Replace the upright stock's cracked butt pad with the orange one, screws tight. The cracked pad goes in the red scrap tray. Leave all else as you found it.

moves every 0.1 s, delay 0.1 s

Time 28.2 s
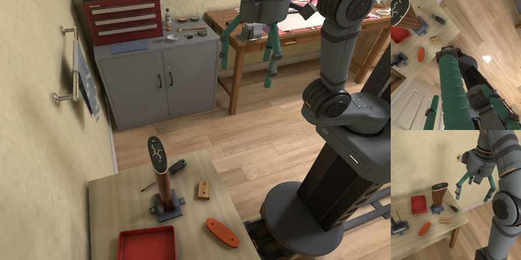C546 R535585382499600500467500594128e582547390

hold
B505500498
B518500493
B534500487
B545500482
B547501481
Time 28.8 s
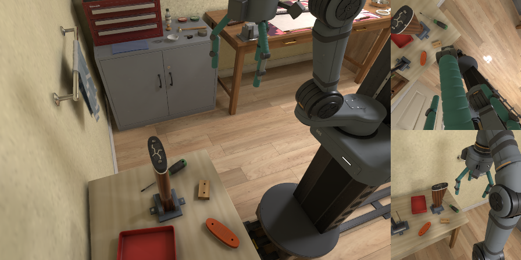C546 R523585382499600500470500596128e570547388

B541502484
B528501489
hold
hold
hold
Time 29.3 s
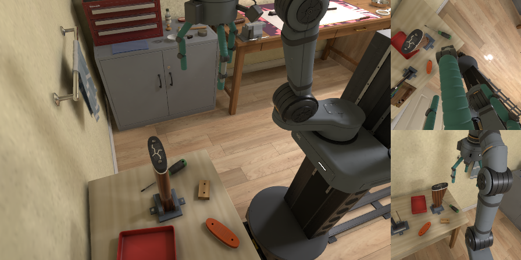C546 R510585382500600500474500596128e558547386

hold
hold
hold
hold
hold
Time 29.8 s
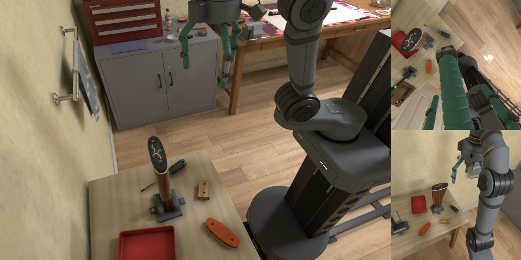C546 R511585382499600500474500596128e558547386

hold
hold
R500498500
R500494500e500494500
R500489500e500488501
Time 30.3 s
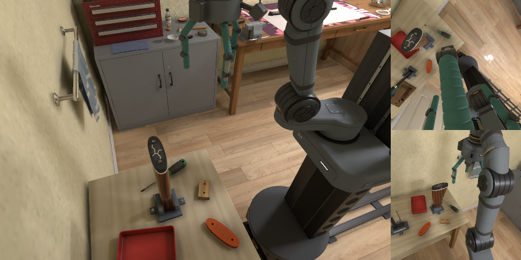C546 R511584381499600500474500596128e558546386

R500484501e500483501
R500479500e500481499
R500474500e502478496
R500472500e503477494
R500473499e503477496
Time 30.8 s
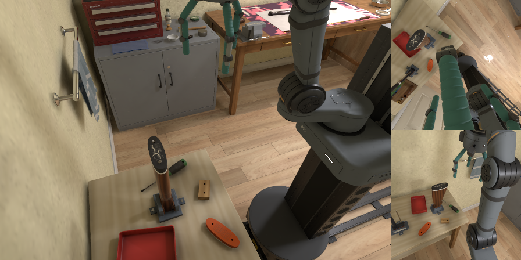C546 R511572382498600500474500596128e559535385

R500475500e501478500
R499476500e501478500
R499476500e500478500
R499476499e500478501
R500477500e500478501
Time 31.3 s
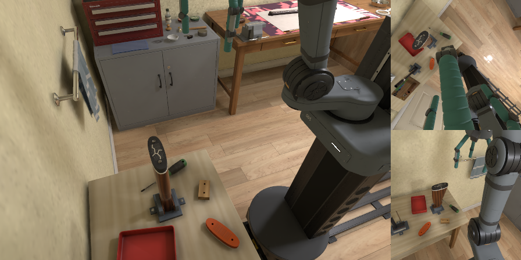C546 R511560381498600500474499596128e559522385

R500476501e501478500
R499476500e501478500
R499476499e500478500
R500476500e500478501
R500476500e501478501
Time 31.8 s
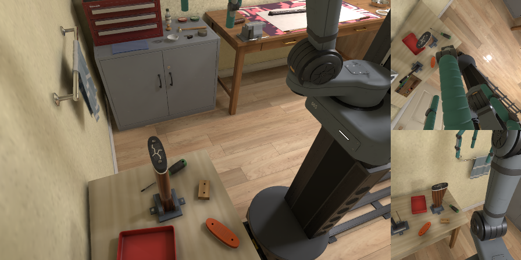C546 R511547382498600500474499596128e559510385

R500476500e501478500
R499476500e500478500
R499479500e499478503
R500484500e498480505
R500490501e499488504
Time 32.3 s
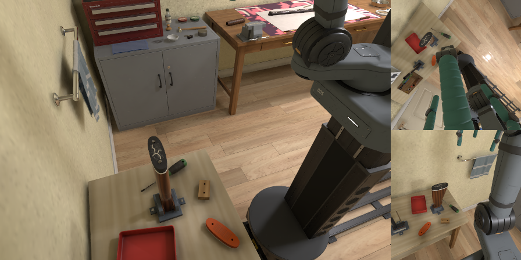C546 R511536381499600500474500596128e558498386

Re500496501
hold
R500500499
hold
hold
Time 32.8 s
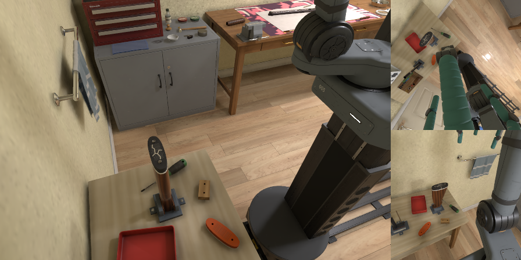C546 R511535381499600500474500596128e558497386

R496508499500501500467
R491517495500502500462
R485525491500505500500
R481532488500507500500
R476540485500509501500
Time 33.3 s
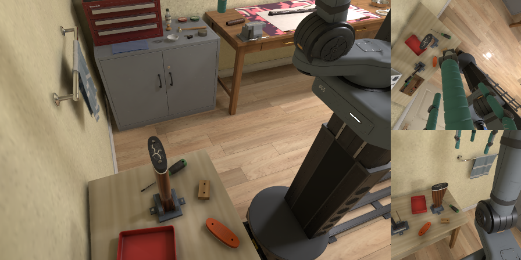C546 R505546379500600500480500598108e558497384

R473546484500512501500
R471548483500514501500
R471548483500514501500
R472549484500514501500
R474549485500514501500
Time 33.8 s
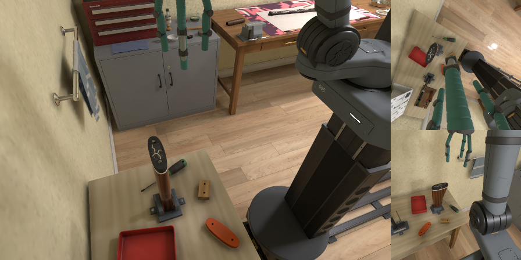C546 R490571370501600501505499600090e547501377

R476548486500513502500
R478545487500511502500
R483539490499508501500
R488532493499505501500
R493522497500503501500
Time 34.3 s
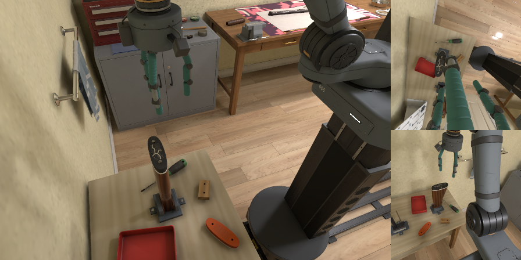C546 R480594364501600500523500597090e536508372

R497514499500502501500
R499506499
R499502500500500501500
hold
hold
R496504498500500500460
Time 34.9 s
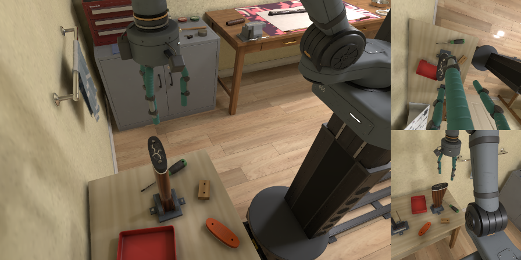C546 R479598364500600500525500597090e535509371

R492510497500501500460
R488519496500502500460
R486527496500503500460
R486533496500503500460
R487535497500503501460
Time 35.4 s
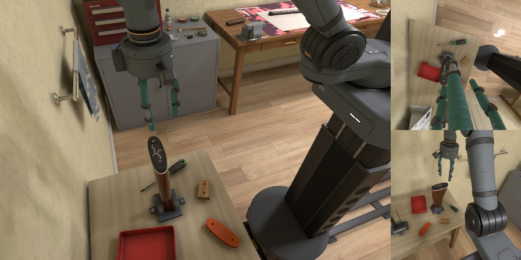C546 R473607362501600500528500596062e526516369

R490531498500503501460
R493525498500502501468
R496517499500501501500
R499511500
R500505500
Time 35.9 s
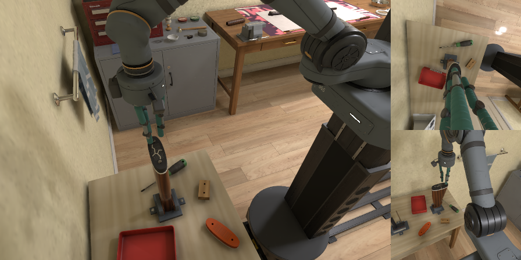C546 R469621361500600500531499595018e521522368

hold
hold
hold
R499502500
R499504500
R499505500
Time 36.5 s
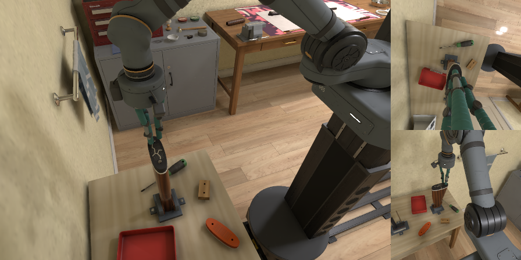C546 R469623361500600500531500595017e521523368

R499505500
R500505500
R500504500
R500504500
R500505500
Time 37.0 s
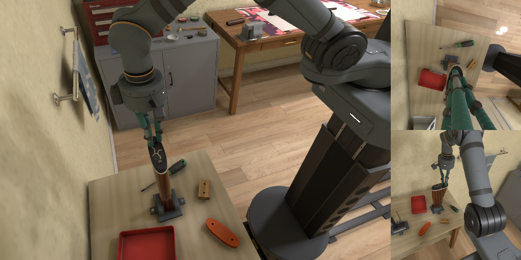C546 R469625361500600500531500595017e520524368

R500505500
R500500500
hold
hold
hold
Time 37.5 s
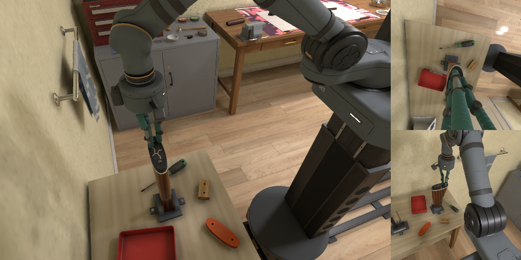C546 R469626361500600500531500595017e520524368

hold
hold
R500500500500500500497
R500500501
R500500501500500500483
hold
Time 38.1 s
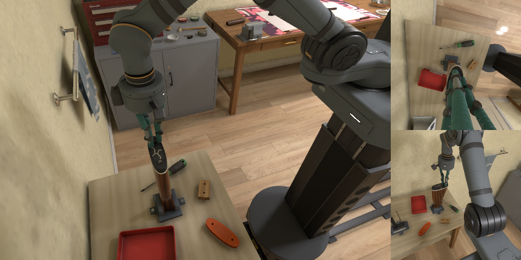C546 R469626361500600500531500595013e520524368

R500501500500495500500
R501501500499476500500
R500501500499457500500
R500501500500448499500
R500500500500447500500
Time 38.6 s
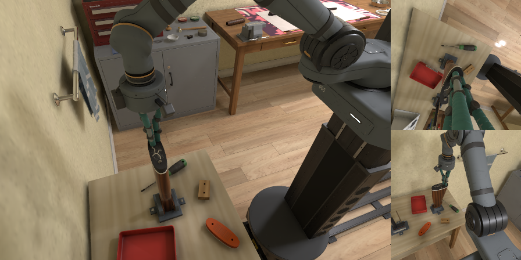C546 R469626361500600500488500599008e519524369

R500500500499447500500
R500501500499446500500
R500500500500446500500
R500500500500447500500
R501500500500447500500
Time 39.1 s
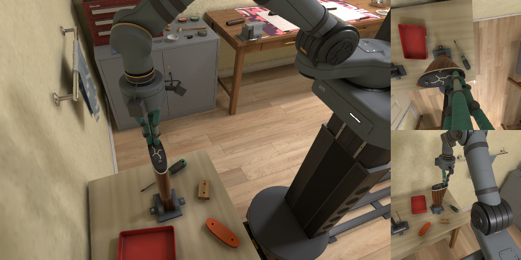C546 R469626361500600500410500543007e519524372

R501500500500446500500
R500500500500446500500
R500500500500447500500
R500500500500447500500
R501500500499446500500
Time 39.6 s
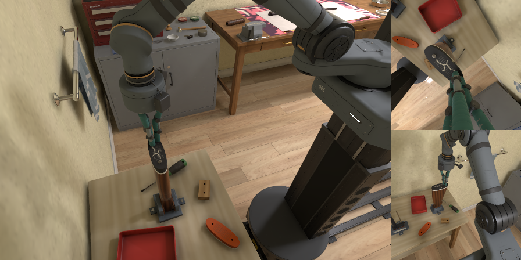C546 R469626361500600500415500447007e519524373

R501500500499446500500
R501500500500450500500
R501500500500469500500
R501501500500489500500
hold
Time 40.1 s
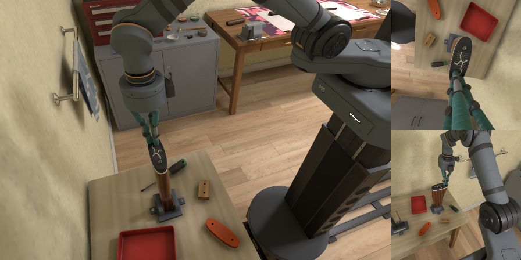C546 R469626361500600500478500403007e519525375

hold
R500500500500524499510
R500500500500549499506
R501500500501558500500
R500500500501558500500
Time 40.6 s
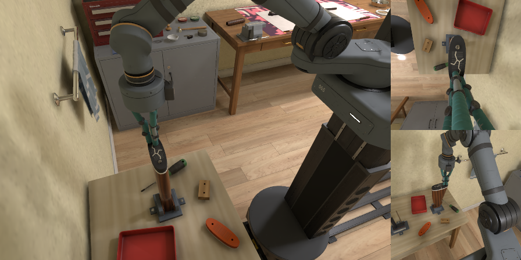C546 R469626361500600499437500423013e519524374

R499500500501558500500
R499500500500558500500
R500500500500558500500
R500500500501558500500
R500500500501558500500
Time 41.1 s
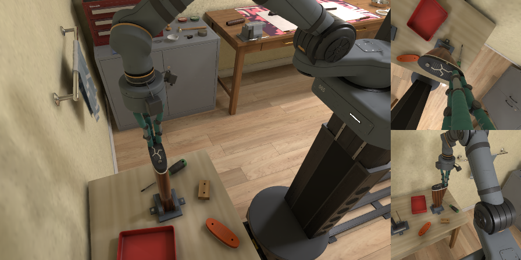C546 R469626361500600500402500520014e519524372

R500500500501558500500
R500500500500558500500
R500500500500558500500
R500500500501558500500
R500500500501558500500
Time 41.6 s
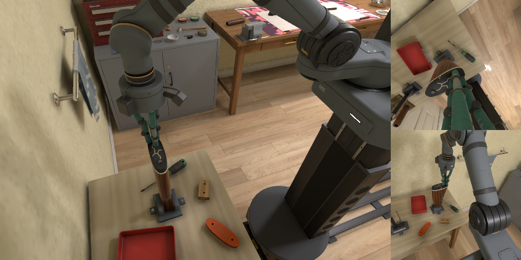C546 R469626361500600500473500596014e519524369

R500500500501558500500
R500500500500558500500
R500500500500558500500
R500500500501558500500
R500500500501558500500
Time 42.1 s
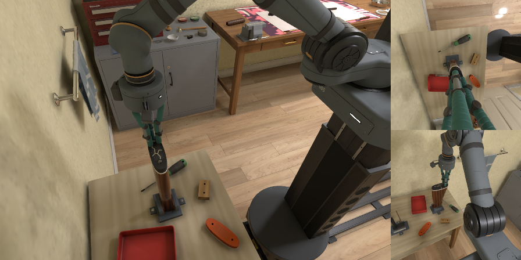C546 R469626361500600499573500569014e520524367

R500500499501558500500
R500500500501558500500
R500500500501558500500
R500500500501558500500
R500500500501558500500
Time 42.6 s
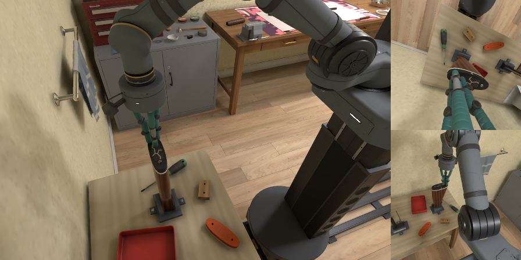C546 R469626361500600500594500467014e521526365

R500500500501558500500
R500500500501558500500
R500500500501558500500
R500500500500554500486
R500501500500533500500
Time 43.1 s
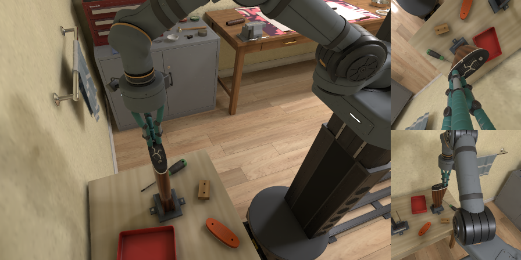C546 R469626361500600500515500401014e522528363

R500501500500506500500
R500501500500476500500
R500501500500453500500
R500500500500444500500
R500501500500442500500
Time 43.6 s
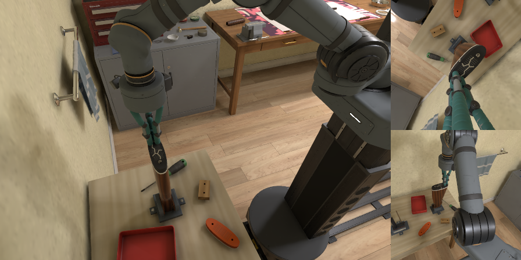C546 R469626361500600500541500409008e522527363

R500501500499442500500
R500501500499442500500
R500501500499442500500
R500501500499442500500
R500501500499442500500
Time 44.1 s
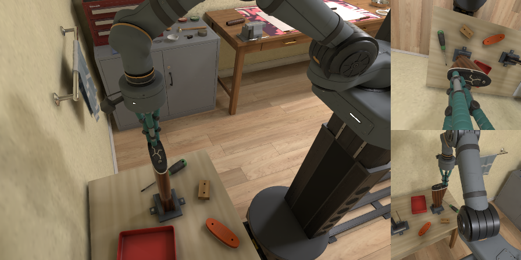C546 R469626361500600500600500495008e521525366

R500501500500442500500
R500501500500442500500
R500501500499443499500
R500501500499443499500
R501501500499442500500
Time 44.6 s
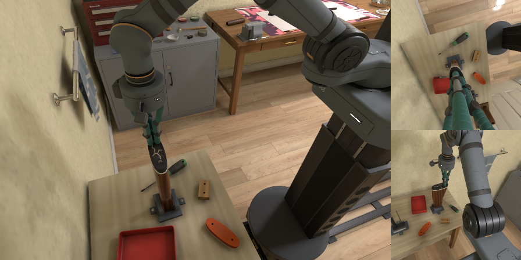C546 R469626361500600500552500586008e520524368

R501501500499442500500
R500501500500442500500
R500501500500442499500
R500501500500442499500
R501501500500442500500
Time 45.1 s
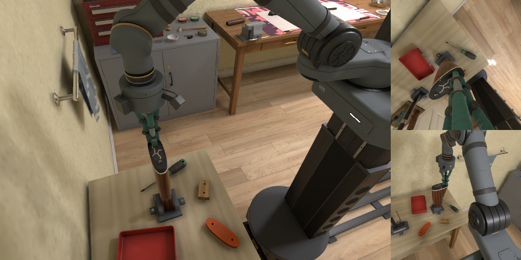C546 R469626361500600500448500585008e519524371

R501501500499442500500
R501501500499443499500
R500501500500443499500
R501501500500442500500
R501501500500442500500
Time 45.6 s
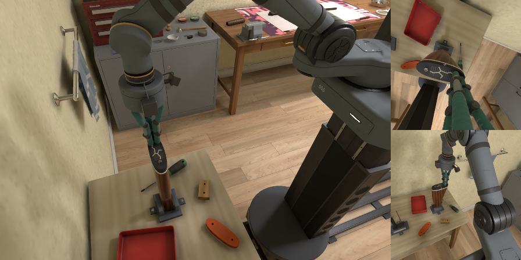C546 R469626361500600500400500494008e519524373

R501501500500442500500
R500501500499442500500
R500501500499442500500
R500501500500446500500
R501501500500466500500
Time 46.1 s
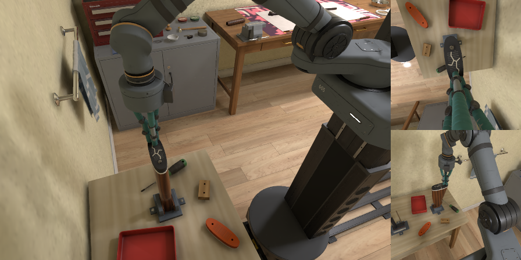C546 R469626361500600500459500409007e519525375

hold
hold
hold
R500500500500525500510
R500500500501549500506
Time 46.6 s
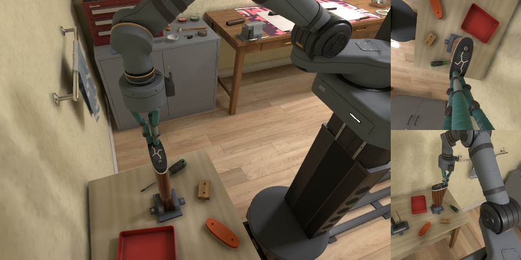C546 R469626361500600500474500403007e519525375

R500500500501558499500
R500501500500558500500
R500500500500558500500
R500499500500558500500
R499500500501558500500
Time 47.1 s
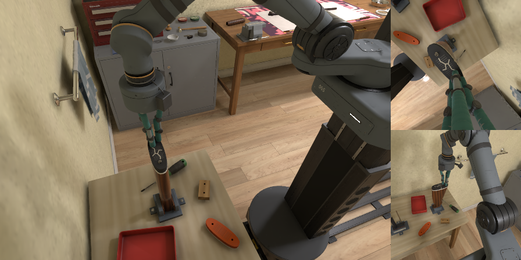C546 R469626361500600500403500477014e519524373

R500500499501558500500
R500500499501558500500
R500500500500558500500
R500500501500558500500
R500500501501558500500
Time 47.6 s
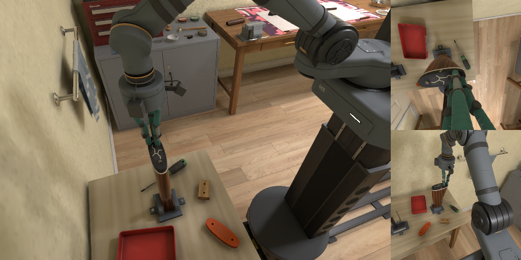C546 R469626361500600500435500576014e519524371

R500500499501558500500
R500500499501558500500
R500500500501558500500
R500500501500558500500
R500500500500558500500
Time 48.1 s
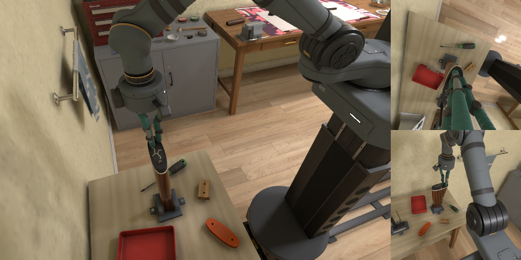C546 R469626361501600500537500593014e520524368

R500500500501558500500
R500500499501558500500
R500500499501558500500
R500500500501558500500
R500500501501558500500
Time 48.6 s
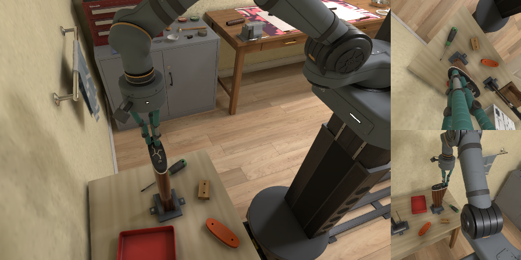C546 R469626361500600499600500510014e520525366

R500500500501558500500
R500500500501558500500
R500500500501558500500
R500500500501557500500
R500500500501557500500
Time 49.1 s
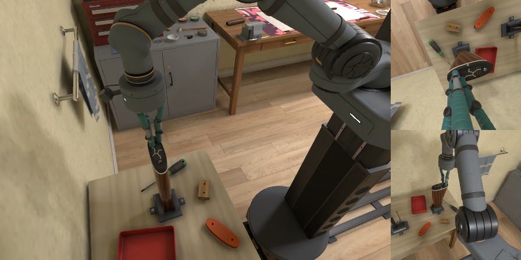C546 R469626361500600500555500416014e522526364

R500500500501554500486
R500501500500533500500
R500501500500507500500
R500501500500477500500
R500501500500453500500
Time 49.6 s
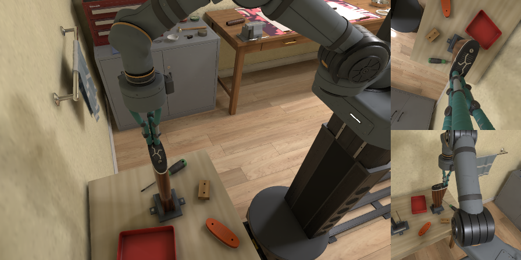C546 R469626361500600500503500400008e522527363

R500501500500443500500
R500501500500442500500
R500501500499442500500
R500501500499442500500
R500501500499442500500
